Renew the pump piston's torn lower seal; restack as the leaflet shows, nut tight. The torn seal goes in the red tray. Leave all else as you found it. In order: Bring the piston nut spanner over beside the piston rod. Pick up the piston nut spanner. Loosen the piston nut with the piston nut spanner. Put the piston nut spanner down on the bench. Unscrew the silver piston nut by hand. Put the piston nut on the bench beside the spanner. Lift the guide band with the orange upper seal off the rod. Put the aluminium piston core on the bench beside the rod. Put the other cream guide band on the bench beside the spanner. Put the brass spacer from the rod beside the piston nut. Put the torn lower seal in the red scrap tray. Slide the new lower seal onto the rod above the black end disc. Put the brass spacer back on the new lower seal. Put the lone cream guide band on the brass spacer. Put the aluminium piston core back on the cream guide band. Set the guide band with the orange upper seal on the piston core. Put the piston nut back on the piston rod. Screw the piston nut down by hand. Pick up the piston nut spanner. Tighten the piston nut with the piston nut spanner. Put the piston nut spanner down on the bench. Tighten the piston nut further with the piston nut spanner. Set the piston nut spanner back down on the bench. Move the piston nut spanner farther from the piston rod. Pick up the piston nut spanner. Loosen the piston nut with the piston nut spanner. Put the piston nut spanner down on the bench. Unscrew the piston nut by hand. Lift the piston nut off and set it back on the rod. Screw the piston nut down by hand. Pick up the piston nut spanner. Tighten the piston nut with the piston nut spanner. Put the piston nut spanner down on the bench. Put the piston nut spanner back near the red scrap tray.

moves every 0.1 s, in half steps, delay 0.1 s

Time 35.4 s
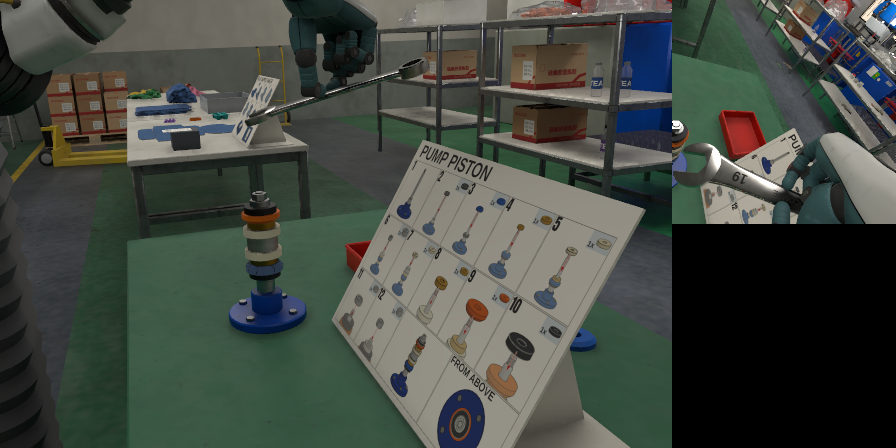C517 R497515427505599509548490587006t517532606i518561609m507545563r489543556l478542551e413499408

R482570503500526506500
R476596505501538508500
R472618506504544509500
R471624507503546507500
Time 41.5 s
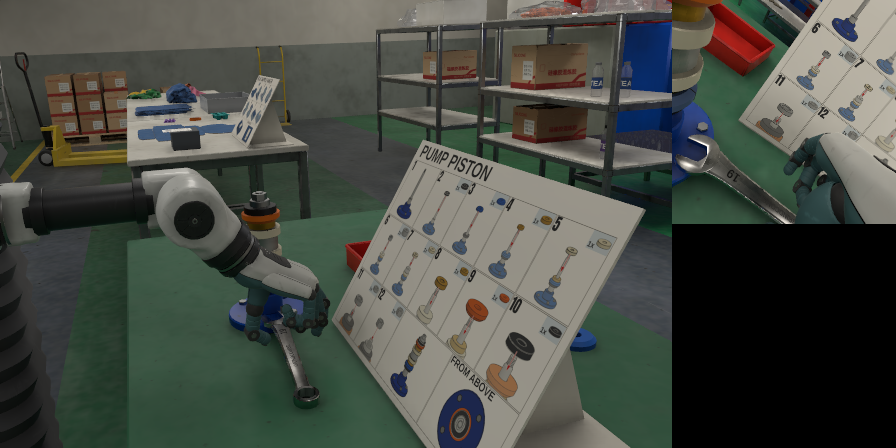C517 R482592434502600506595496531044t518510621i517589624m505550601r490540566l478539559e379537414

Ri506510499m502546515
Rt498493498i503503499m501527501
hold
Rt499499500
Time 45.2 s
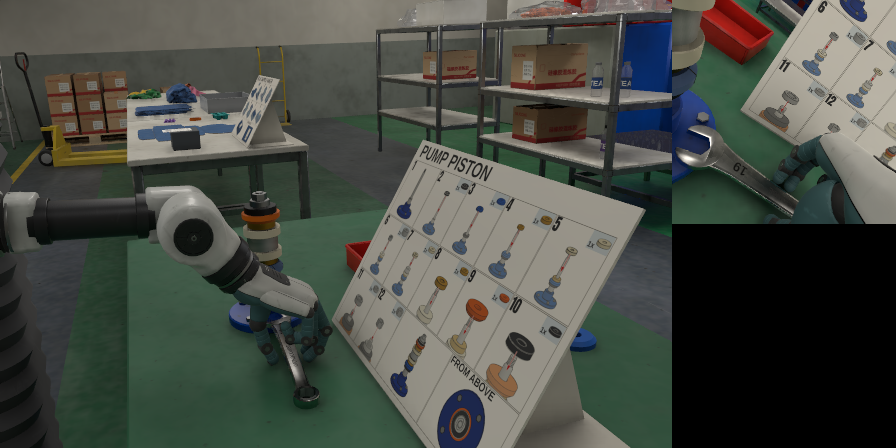C517 R481598433501600506596497526031t515524625i523570626m506570626r490541566l479539559e378538417

R499492503
hold
hold
hold
Rt500506500i500493500m500494500
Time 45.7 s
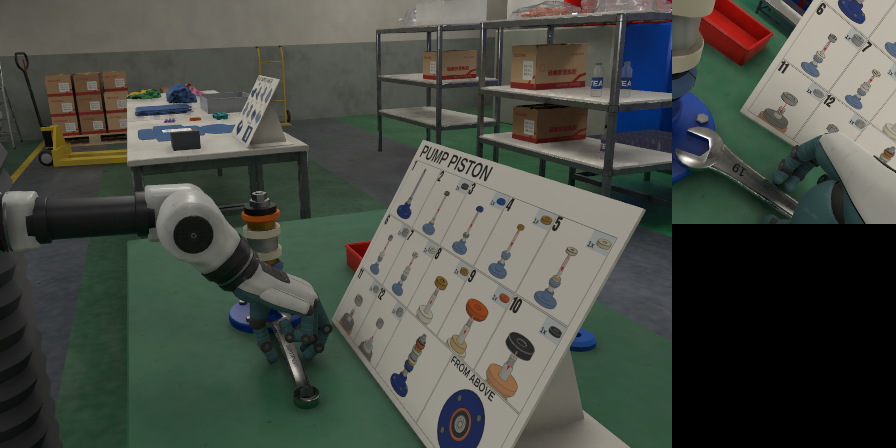C517 R481597433501600506596497526031t515524625i523570626m506570626r490541566l479539559e378538417

hold
Rt500506500i500493500m500494500
Rt500505500i500493500m500494500
Rt500505500i500498500m500494500
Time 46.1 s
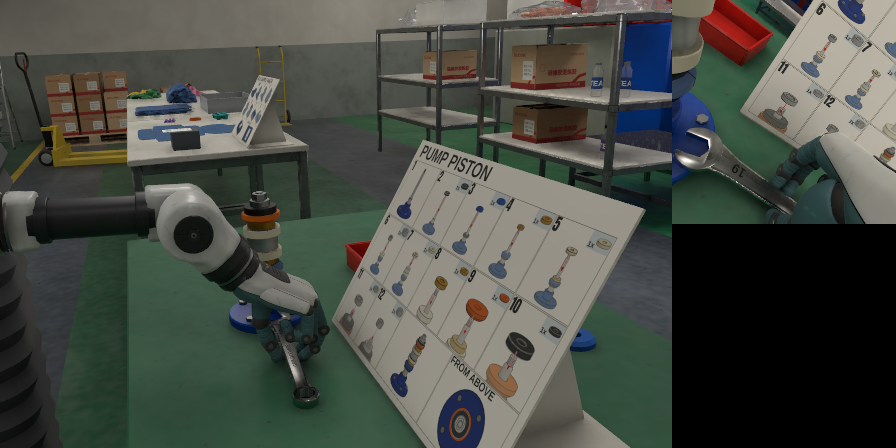C517 R481597434502600506596497526017t515530625i524562626m506563626r490541566l479539559e378538417

Rt500502499i500496499m500499499
Rt501509497i499494498m500497498r500500499l500500499
Rt501516495i499490497m500494497r500500497l501500497
Rt502521493i498489496m500491496
R498490501i498489496r500500497l501501497
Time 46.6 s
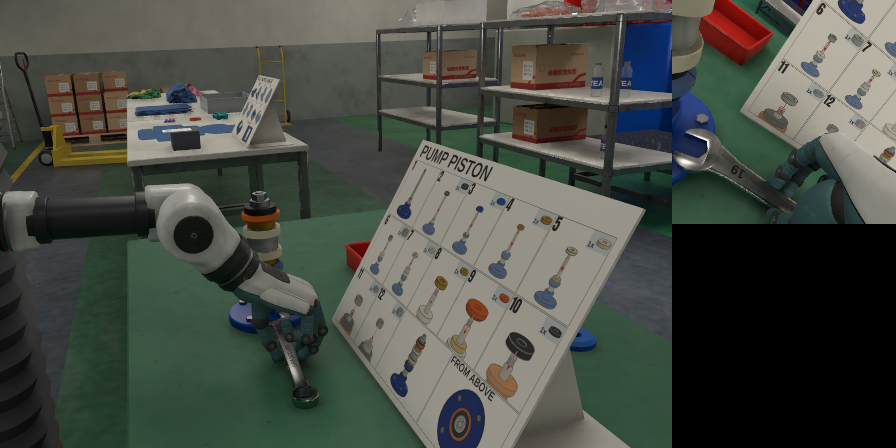C517 R481597433501600506596497526015t515531624i524561626m506561625r490541565l479539558e378538417

R499482498i498488496m499491496r500500497
R502462489r500500497l500500498
R506446478i498489496r500500497l500500498
R508440476
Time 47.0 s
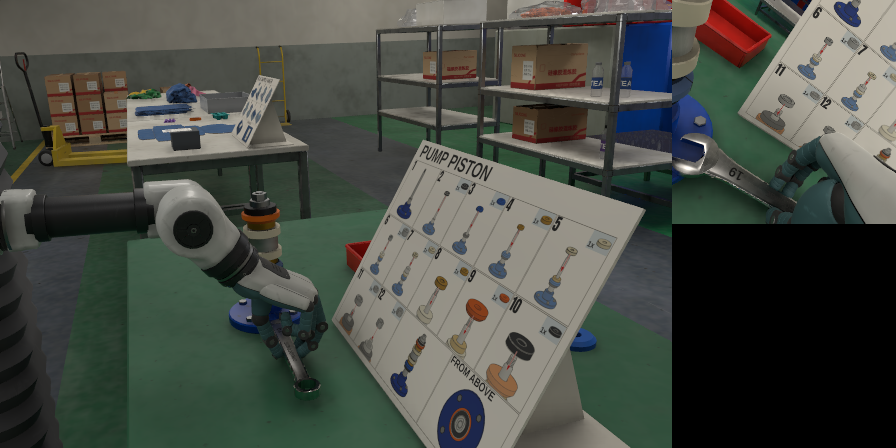C517 R482595433501600506596497526014t515531624i524560626m506561625r490541561l479540555e378538415

R506452478r500501497l500501498
R502470489
hold
Rr500501498l500501499
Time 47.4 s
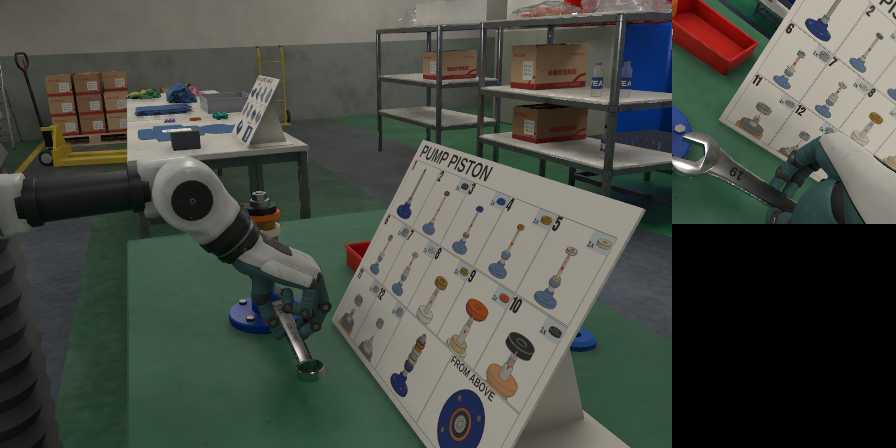C517 R483586428502600506596497526014t515531624i524560626m506561625r490541558l479541552e379534409

hold
hold
R494484500500504500500t504525490i498486495m500489495r499501499
R487468501500510500500t504527490l500500499
R475438501500522500500m499488495
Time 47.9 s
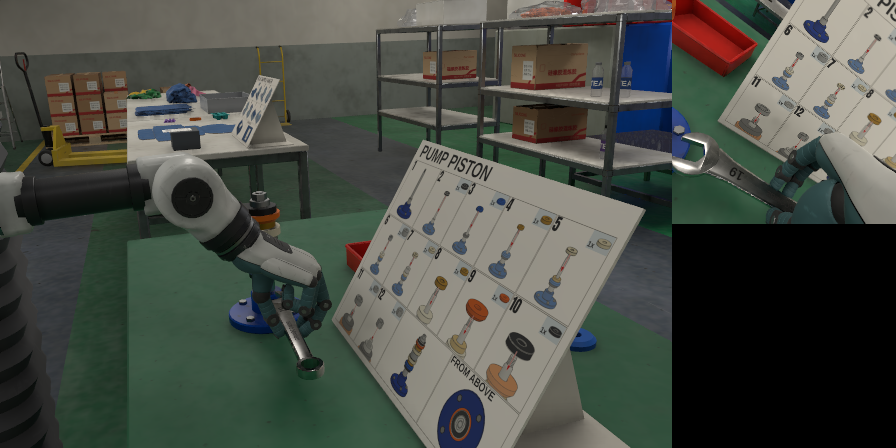C517 R483585428501600506597497526014t515531624i524560626m506561625r490542556l478542551e379534409

R463416504500534500500i497485495
R453396506499542498500
R448390505500546500500
R446388506498548501500
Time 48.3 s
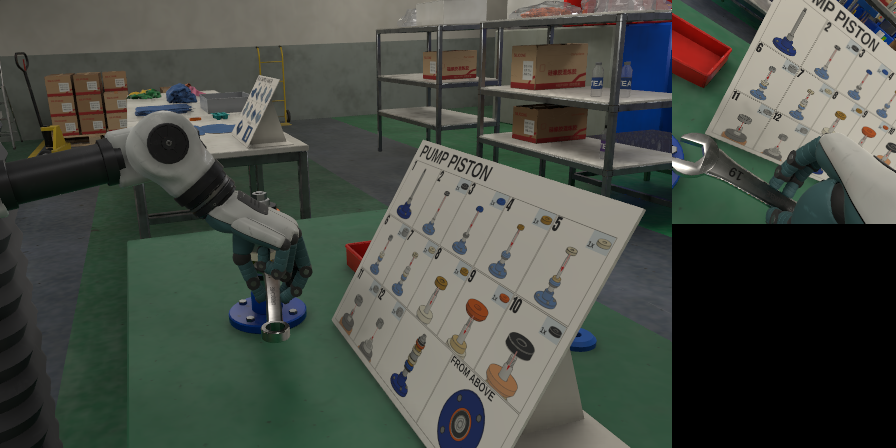C517 R477571428503600505600497506014t515531624i525560626m506561625r490543556l478542551e374531401

R447394508498550501500
R440420517498550501500
R436450527498550501500
R442480538499542503500
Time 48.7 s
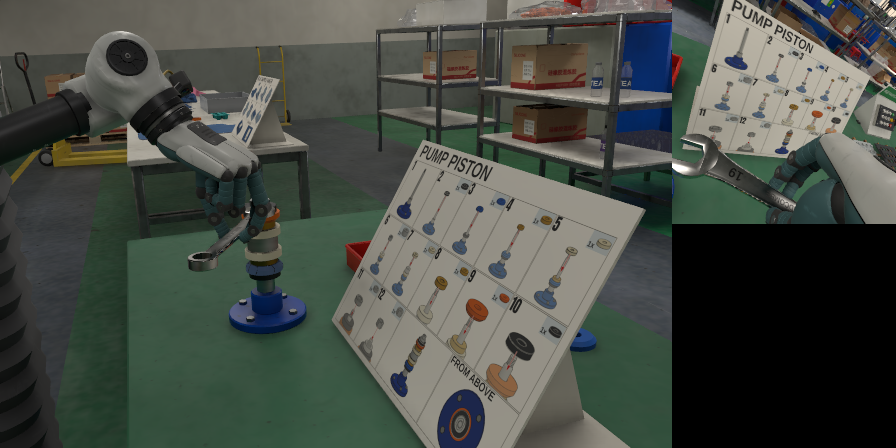C517 R466552430505600503596496474014t515531624i525560626m506561625r490543556l478542551e372529398

R457500543499532503500
R476508537499518503500
R492506529
hold
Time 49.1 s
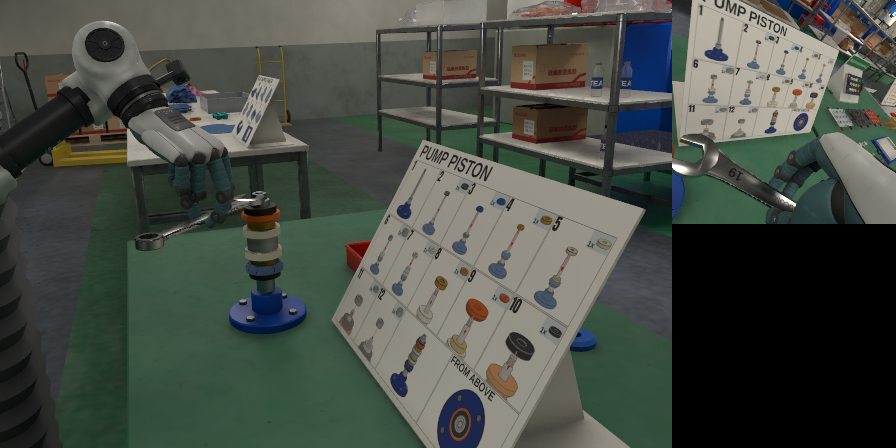C517 R457551436505600502588496452014t515531624i525560626m506561625r490543556l478542551e369542418

hold
R498498501
hold
hold
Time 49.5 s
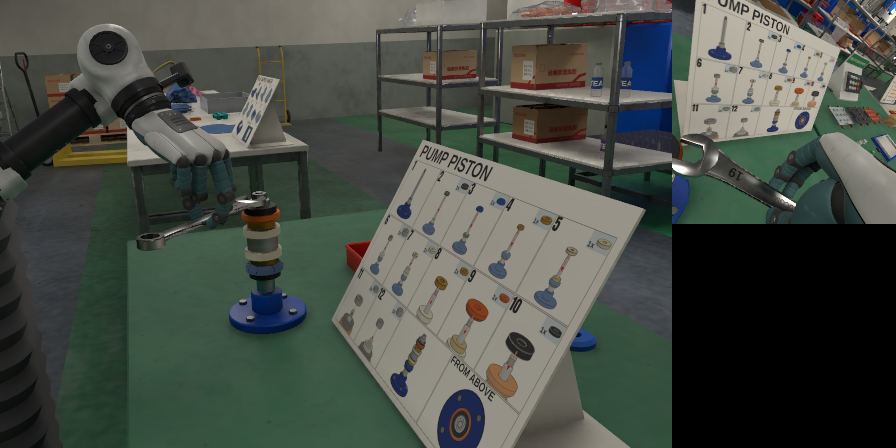C517 R458551438505600502588497452014t515531624i525560626m506561625r490543556l478542551e369544422

hold
Rt505527490i496485494m500489495
R500496504
hold
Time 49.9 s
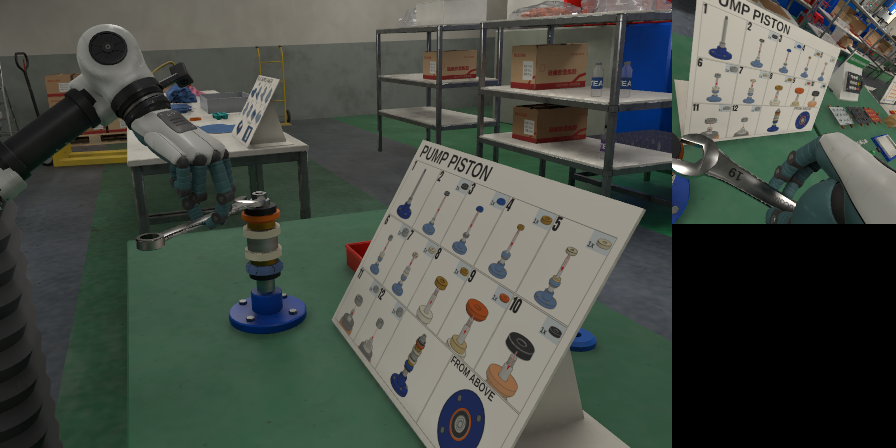C517 R457551438505600502588497452014t515531624i524560626m506561625r490543556l478542551e369544422

hold
hold
R500496504502498499500
R501496508501496497500
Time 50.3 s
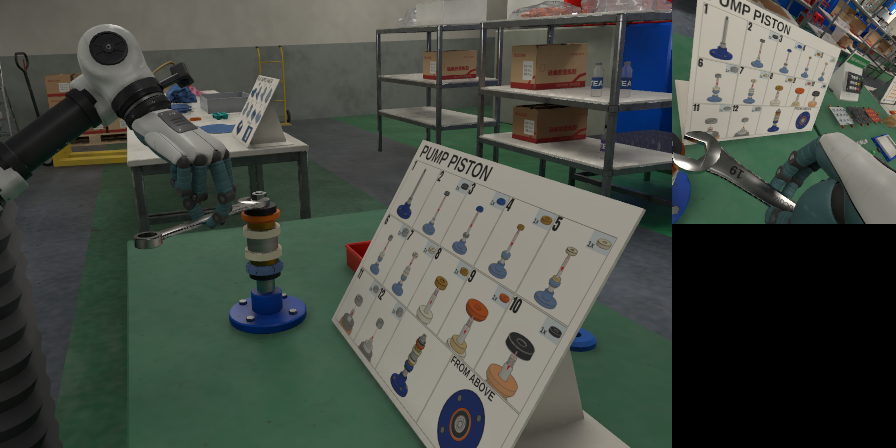C517 R458551438505600502588497452014t516531625i523560626m506560625r490543556l478542551e369544423

R500496511501494497500
R501496514503494497500
R503496518
R504496522
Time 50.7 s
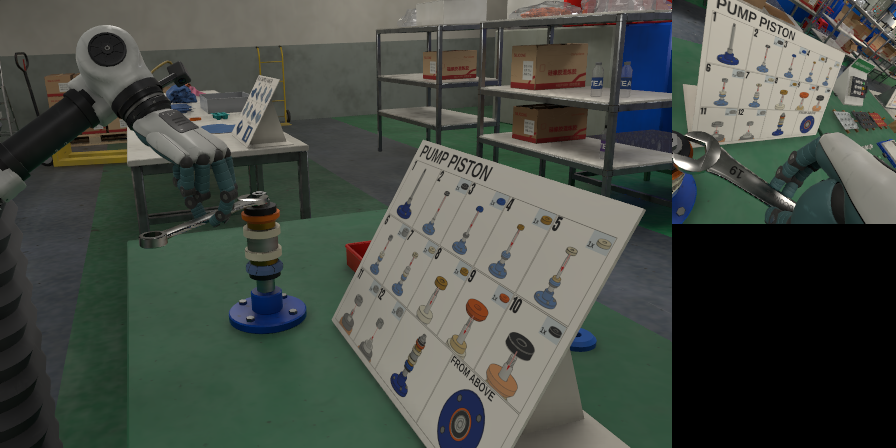C517 R458551440506600504589496455014t516531625i523560626m506560625r490543556l478542551e368544423

R502496521
R501496514
hold
R499496503t503527490
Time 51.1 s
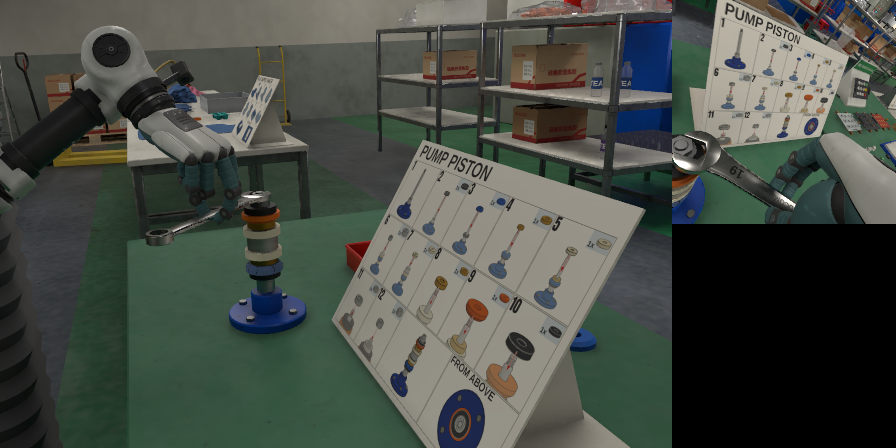C517 R459551443506600504589496455014t516531625i523560626m506560625r490543556l478542551e369545428

hold
hold
R499496509498500501500t504531487i497482493m499488495
R501496514m499487494
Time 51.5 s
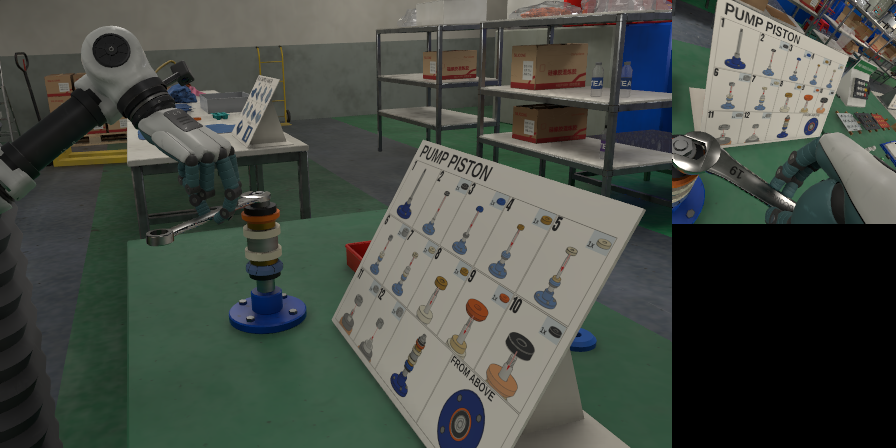C517 R459551443507600504589496455014t516531625i523560626m506560625r490543556l478542551e369546428

R504496520499498503500t504532486i497482492
R507496517499494503500
R512498508500486506500
R517496500502480506500
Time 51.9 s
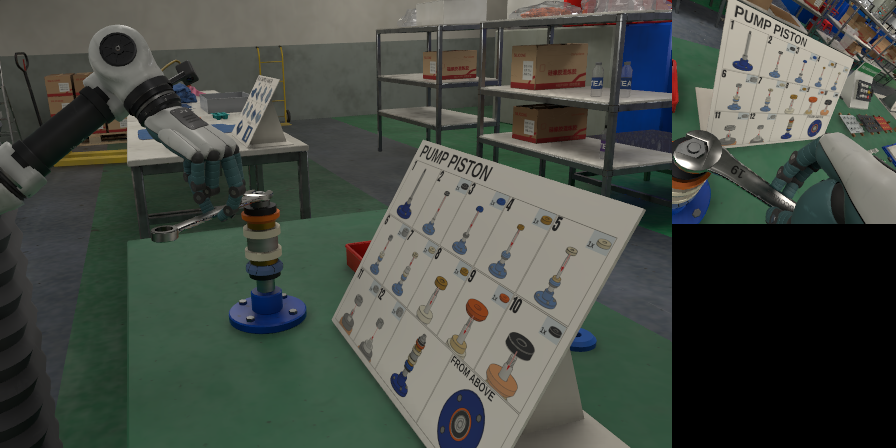C517 R460551446505600503590497457014t515532624i522561626m506560625r490543556l478542551e370546433

R517494495502480506500
R516494496501484504500
Rt503534486i499485494m500492496
hold
